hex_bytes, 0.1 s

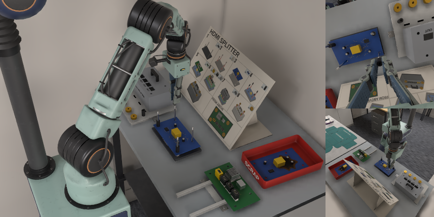R 43 980 1237, 0 100 1, -46 -1 89, 13. Base. Camera 1970, 0 64 77, 100 0 0

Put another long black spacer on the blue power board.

7F87F4833800800800EEF800800800
